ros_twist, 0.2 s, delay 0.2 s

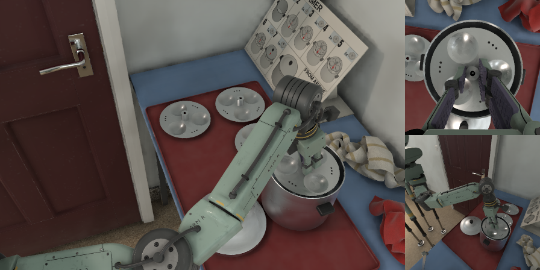R 909 -215 177, 31 -8 -95, -25 -97 0, 20. Camera 351 -474 914, 44 49 -75, 74 -67 0

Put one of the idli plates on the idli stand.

twist: {linear: {x: 0.000, y: -0.002, z: -0.163}, angular: {x: 0.00, y: 0.00, z: 0.00}}
gripper: {position: 0.000}
